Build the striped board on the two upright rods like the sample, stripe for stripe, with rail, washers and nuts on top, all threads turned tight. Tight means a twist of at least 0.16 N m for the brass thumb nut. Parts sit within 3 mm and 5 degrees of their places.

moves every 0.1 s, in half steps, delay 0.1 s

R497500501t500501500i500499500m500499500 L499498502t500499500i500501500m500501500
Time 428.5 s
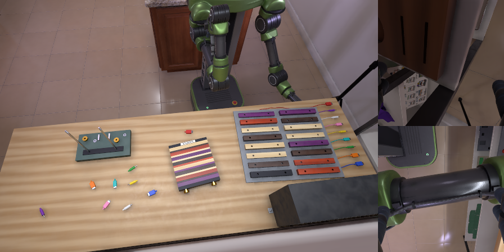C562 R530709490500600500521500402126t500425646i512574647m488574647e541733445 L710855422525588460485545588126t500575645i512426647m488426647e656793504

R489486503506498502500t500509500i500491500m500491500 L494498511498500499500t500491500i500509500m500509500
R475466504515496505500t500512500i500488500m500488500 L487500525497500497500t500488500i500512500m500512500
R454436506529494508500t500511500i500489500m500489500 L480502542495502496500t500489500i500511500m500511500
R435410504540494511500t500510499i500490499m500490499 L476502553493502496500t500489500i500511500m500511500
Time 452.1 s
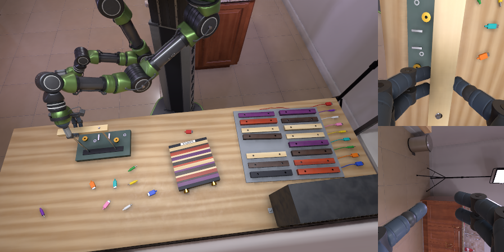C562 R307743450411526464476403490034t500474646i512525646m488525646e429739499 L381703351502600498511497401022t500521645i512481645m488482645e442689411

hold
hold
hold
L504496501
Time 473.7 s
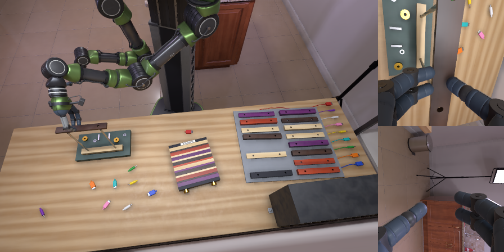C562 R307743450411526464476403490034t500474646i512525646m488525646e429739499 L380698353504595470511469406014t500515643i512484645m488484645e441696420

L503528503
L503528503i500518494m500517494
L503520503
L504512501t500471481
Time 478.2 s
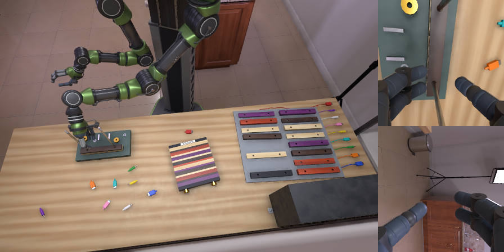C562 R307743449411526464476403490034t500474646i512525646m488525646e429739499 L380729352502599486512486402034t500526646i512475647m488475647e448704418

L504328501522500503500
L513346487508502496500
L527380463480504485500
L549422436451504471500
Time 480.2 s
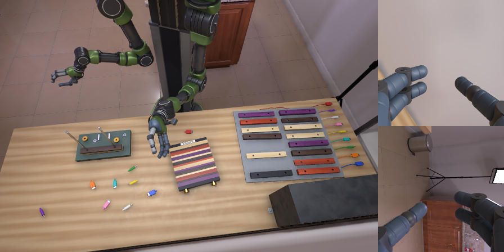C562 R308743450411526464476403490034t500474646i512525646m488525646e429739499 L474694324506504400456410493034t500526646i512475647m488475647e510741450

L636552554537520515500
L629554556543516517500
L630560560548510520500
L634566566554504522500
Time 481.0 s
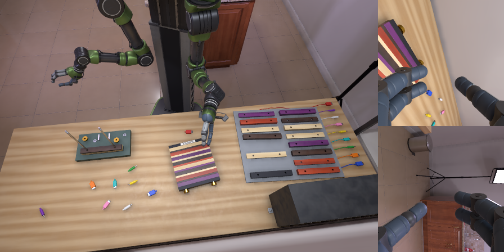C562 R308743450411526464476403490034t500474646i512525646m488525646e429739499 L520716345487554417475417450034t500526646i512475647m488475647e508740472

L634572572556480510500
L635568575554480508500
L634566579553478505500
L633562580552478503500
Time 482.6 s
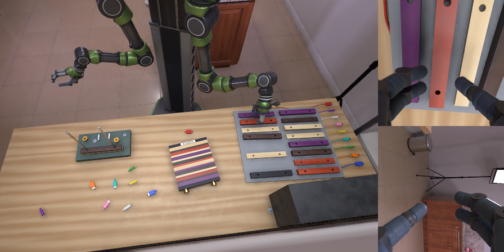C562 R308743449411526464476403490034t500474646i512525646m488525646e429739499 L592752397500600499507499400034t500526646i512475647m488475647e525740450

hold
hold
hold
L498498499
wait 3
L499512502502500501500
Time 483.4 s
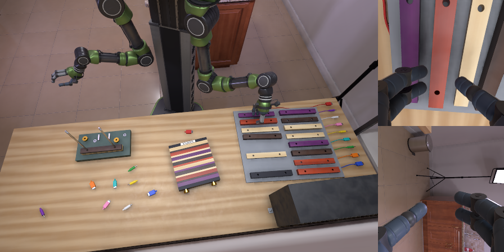C562 R308743449411526464476403490034t500474646i512525646m488525646e429739499 L592752397500600499507499400034t500526646i512475647m488475647e525740450

L499526502
L499534502
L501534503
L501530503
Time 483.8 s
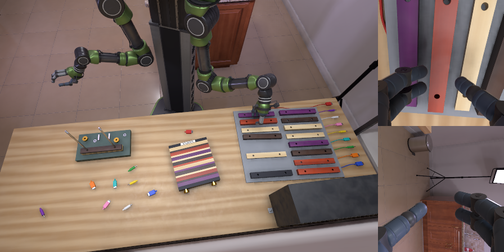C562 R308743449411526464476403490034t500474646i512525646m488525646e429739499 L592755397500600500507500400034t500526646i512475647m488475647e524741450

L499530504
L499528502
L499526502
L499518502
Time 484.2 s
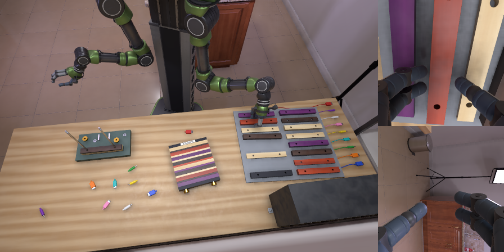C562 R308743449411526464476403490034t500474646i512525646m488525646e429739499 L592761397500600500507500400034t500526646i512475647m488475647e522741451

hold
hold
hold
Lt500496500i500504500m500504500
Lt500495500i500505500m500505500
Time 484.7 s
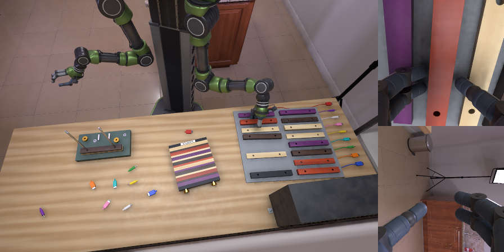C562 R308743449411526464476403490034t500474646i512525646m488525646e429739499 L592763397500600500507500400034t500526646i512475647m488475647e521741452

Lt500495500i500505500
Lt500495500i500505500m500505500
Lt500496499i500503499m500502499
Lt500489496i500509497m500508497
Lt500481492i500514495m500514495
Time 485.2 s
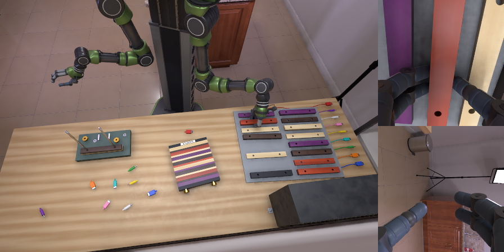C562 R308743449411526464476403490034t500474646i512525646m488525646e429739499 L592763397500600500507500400025t500521646i512479647m488479647e521741452

Lt500481491i500515494m500515494
L499494502t500480492i500517494m500517495
L499472502m500517494
L499446496497502501500
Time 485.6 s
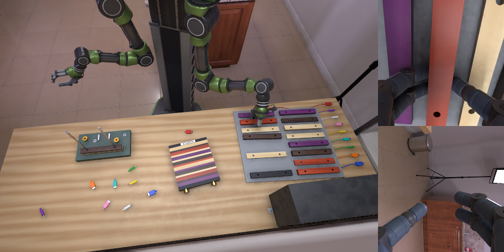C562 R308743449411526464476403490034t500474646i512525646m488525646e429739499 L592763397500600500507500400022t500519644i512480646m488480646e521741452

L495426465487510508500
L489418427475520519500
L476420395463532528500
L467424379456538532500
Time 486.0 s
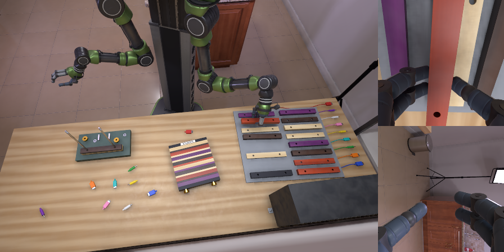C562 R308743450411526464476403490034t500474646i512525646m488525646e429739499 L591753392495600494502494400022t500519644i512480646m488480646e527740448

L454428373454542531500
L445428374454542531500
L433426378454542529500
L426426382454540529500
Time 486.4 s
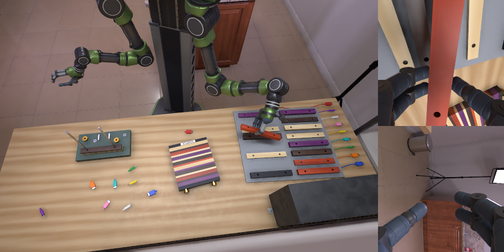C562 R308743449411526464476403490034t500474646i512525646m488525646e429739499 L584740369474593473483468407022t500519644i512480646m488480646e538737441

L418428386455536527500
L412430390455534527500
L405434394458530526500
L400434397458528524500
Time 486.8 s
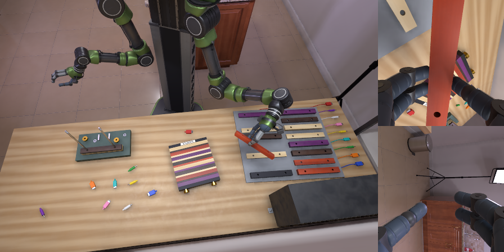C562 R308743449411526464476403490034t500474646i512525646m488525646e429739499 L570728349452578459470442424022t500519644i512480646m488480646e542734433

L392438401461522523500
L389442404463518523500
L383446408467514523500
L381450409470512521500
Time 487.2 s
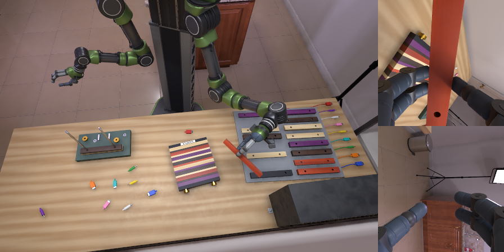C562 R308743449411526464476403490034t500474646i512525646m488525646e429739499 L552717331436560451470422445022t500519644i512480646m488480646e540732426

L377454413470508520500
L372458415472504520500
L369462418475500519500
L366464421478496516500
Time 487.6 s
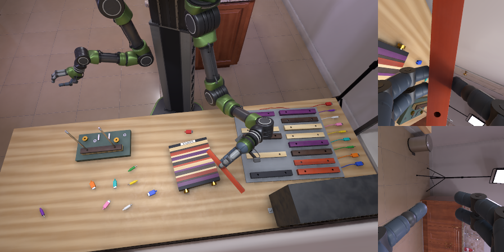C562 R308743449411526464476403490034t500474646i512525646m488525646e429739499 L531709315427543447477411461022t500519644i512480646m488480646e535732420

L363470425478492514500
L359472430481488513500
L356476433484484511500
L354480438486478510500
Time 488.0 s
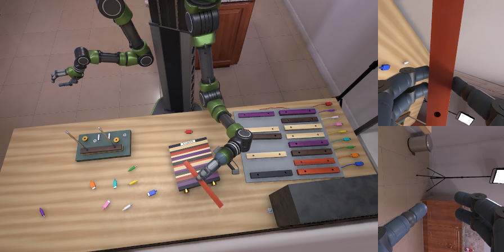C562 R308743449411526464476403490034t500474646i512525646m488525646e429739499 L505702299426527439487405473022t500519644i512480646m488480646e524732416

L351482442487474506500t500482493i500518493
L349486447490470505500
L344486454493462502500
L341488464497456501500
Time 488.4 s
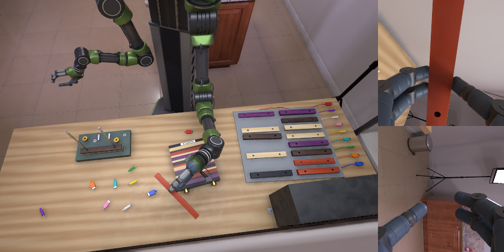C562 R308743449411526464476403490034t500474646i512525646m488525646e429739499 L483699289433520429494403478022t500519644i512480646m488480646e516732415

L337490475505446497500
L341490489512440496500
L366494510519442494500
L396502526525450494500
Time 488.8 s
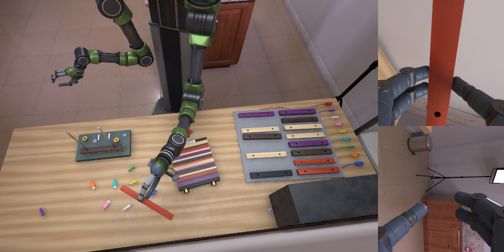C562 R308743449411526464476403490034t500474646i512525646m488525646e429739499 L456698282456522413501403475022t500519644i512480646m488480646e501731414

L419510534532458494500
L426512538535460495500
L415516558548458495500
L402522583565458496500
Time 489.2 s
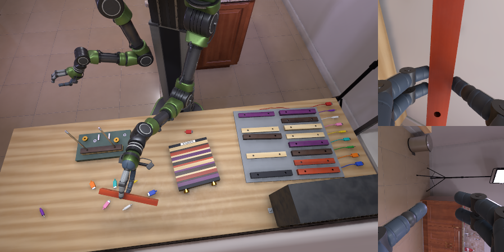C562 R308743449411526464476403490034t500474646i512525646m488525646e429739499 L440699287482538409507408460022t500519644i512480646m488480646e488728413

L395522606577464496500
L396516621582474496500
L404504628581484498500
L410492630580492499500
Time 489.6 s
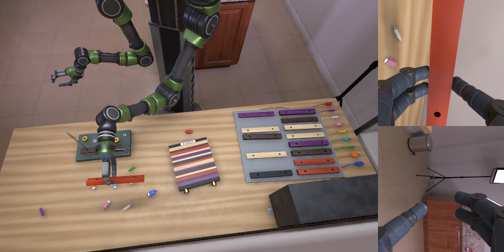C562 R307743449411526464476403490034t500474646i512525646m488525646e429739499 L420704305502575434517435426022t500519644i512480646m488480646e466714409

L417474628576500500500
L420460625573506501500
L428448619567508501500
L436444609560510503500
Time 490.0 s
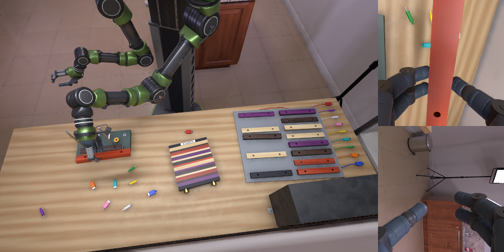C562 R307743449411526464476403490034t500474646i512525646m488525646e429739499 L407702325503595468518468407022t500519644i512480646m488480646e456703406

L449450588546508503500
L461464565531506502500
L479480537516504501500
L492490516
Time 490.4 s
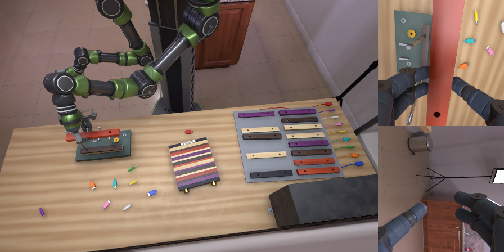C562 R307743450411526464476403490034t500474646i512525646m488525646e429739499 L396694343501600497513497401022t500519644i512480646m488480646e447691404

hold
hold
hold
hold
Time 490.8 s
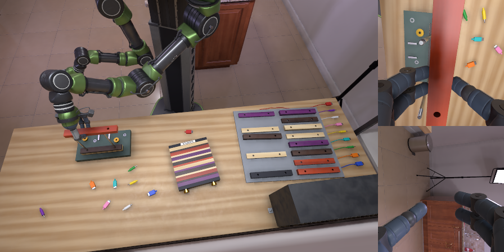C562 R307743449411526464476403490034t500474646i512525646m488525646e429739499 L395693345500600500512500401022t500519644i512480646m488480646e446689404

hold
hold
L506498502
hold
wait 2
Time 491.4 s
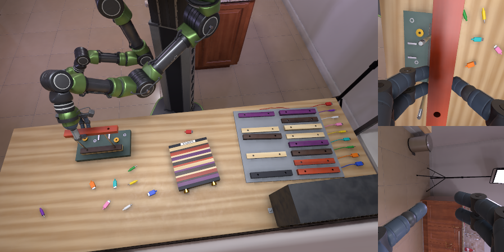C562 R307743449411526464476403490034t500474646i512525646m488525646e429739499 L395693344500600500512500401022t500519644i512480646m488480646e447690404

hold
L482502511t500483494m500518493
L457506521
L437508532502500501500
L430510533
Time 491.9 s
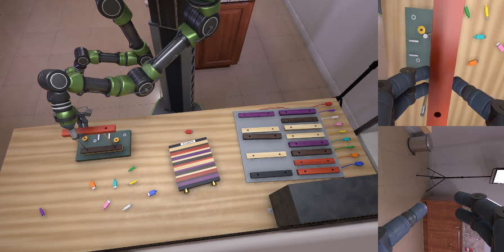C562 R308743449411526464476403490034t500474646i512525646m488525646e429739499 L390694346500600500512500401022t500520645i512480646m488481646e445689405

L442514529
L461520521500500500500
L484522511
L496524505
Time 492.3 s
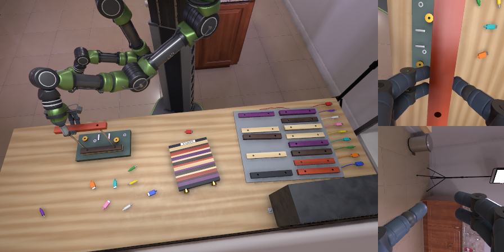C562 R307743450411526464476403490034t500474646i512525646m488525646e429739499 L380697351501600501512501401022t500520645i512481646m488481646e441685408

L501528503
L502528501
L502528501
L504526501
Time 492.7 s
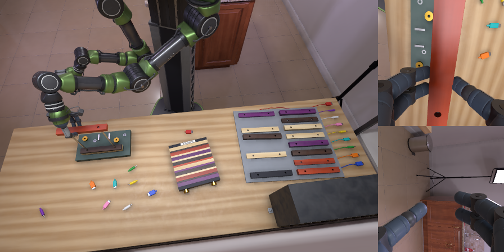C562 R307743449411526464476403490034t500474646i512525646m488525646e429739499 L380702351500600501512501401022t500520645i512481646m488481646e441687409

hold
L503510503
hold
hold
L504502501496500499500
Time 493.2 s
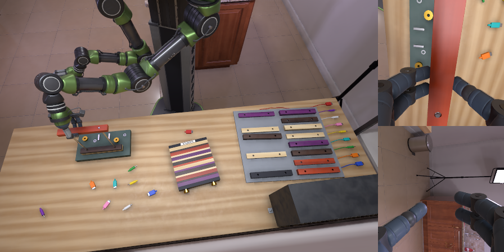C562 R307743450411526464476403490034t500474646i512525646m488525646e429739499 L380703351500600500512500401022t500520645i512481646m488481645e442688410

L503496503494500500500
L503494503494500500500
Lt500481493m500516495
hold
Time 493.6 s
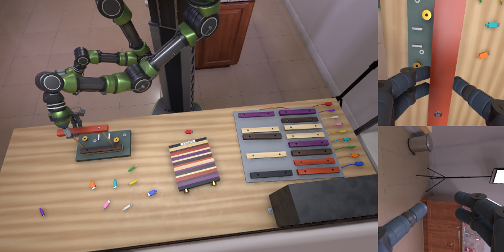C562 R307743449411526464476403490034t500474646i512525646m488525646e429739499 L380703351500600498512498401022t500520645i512481646m488481646e442689411

hold
hold
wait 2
L503496503498500499500
L503500503
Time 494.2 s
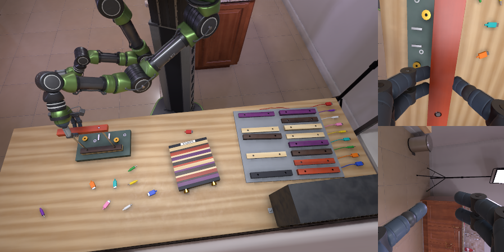C562 R307743450411526464476403490034t500474646i512525646m488525646e429739499 L380703351500600497512497401022t500520645i512481646m488481646e442689411

L503504503
L504508501
L504510501
hold
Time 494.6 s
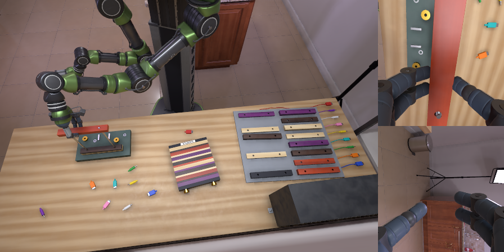C562 R307743450411526464476403490034t500474646i512525646m488525646e429739499 L380704351501600497512496401022t500520645i512481646m488481646e442690411

hold
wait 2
L502510501504500501500
L503524499506500502500
L503548499506500502500
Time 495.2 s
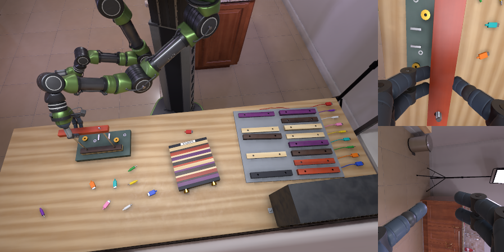C562 R307743450411526464476403490034t500474646i512525646m488525646e429739499 L380705351500600497512497401022t500520645i512481646m488481646e442691411

L502568501
L501590503
L501602503
L501610503
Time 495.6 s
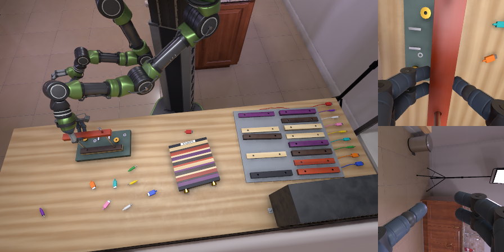C562 R307743449411526464476403490034t500474646i512525646m488525646e429739499 L380716351500600500512500401022t500520645i512481646m488481646e445695412

L501612503
L501612503
L501608503
L502592501
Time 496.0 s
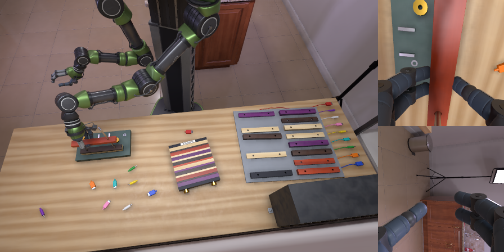C562 R307743450411526464476403490034t500474646i512525646m488525646e429739499 L380735351500600500512500401022t500520645i512481646m488481646e448702414

L502574501
L502552501499500502500
L501536503
L501520503
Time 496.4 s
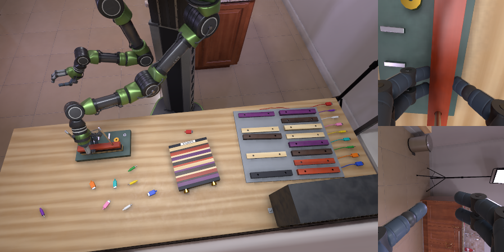C562 R307743449411526464476403490034t500474646i512525646m488525646e429739499 L380750351500600500512500401022t500520645i512481646m488481646e450705415

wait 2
Lt500485495i500512496m500512496
Lt500495499i500504499m500504499
Lt500501500i500499500m500499500
Lt500502500i500498500m500498500
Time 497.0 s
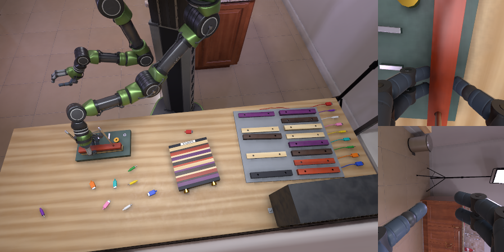C562 R307743450411526464476403490034t500474646i512525646m488525646e429739499 L380752351499600499512500401024t500521645i512480646m488480646e450705416

Lt500503500i500497500m500497500
Lt500503500i500497500m500497500
hold
Lm500498500
L504492501t500501500i500499500
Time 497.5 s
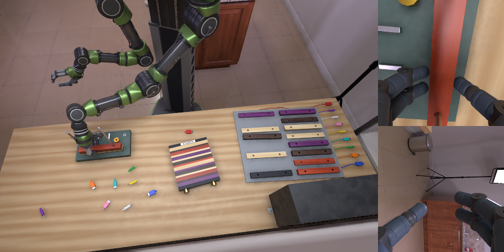C562 R307743449411526464476403490034t500474646i512525646m488525646e429739499 L380753351499600500512500401031t500525646i512477646m488477646e450705416

L502468501i500499500m500499500
L502434501t500501500
L502390501
L504358501
